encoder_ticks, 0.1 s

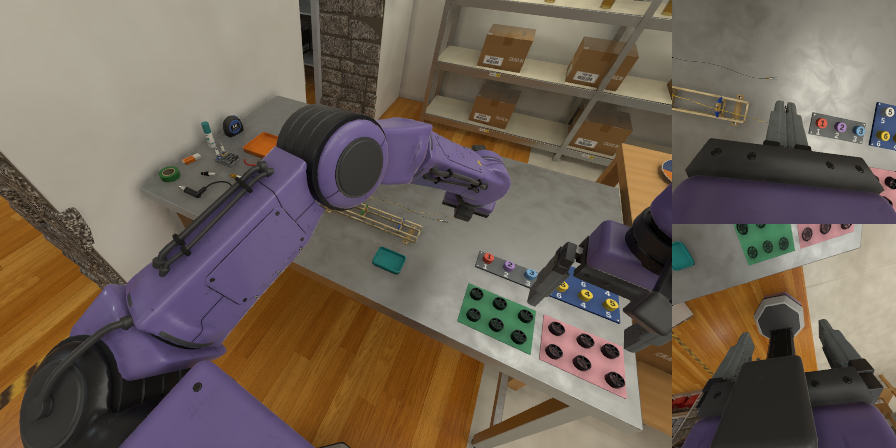R joints 150 31 51 110 109 92 -152, 420 -116 306, 0 0 -100, 0 -100 0, 94. L joints 119 -9 21 63 -38 -41 -113, 708 73 136, 52 7 -85, 12 -99 -1, 4. Torso joints 737. Camera 116 43 652, 56 37 -74, 55 -84 0
3758,2403,2626,3304,3292,3093,320,94,3406,1943,2290,2766,1621,1581,763,4,737

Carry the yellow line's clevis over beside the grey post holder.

3758,2404,2626,3304,3292,3093,320,94,3347,1921,2281,2728,1597,1619,752,0,737
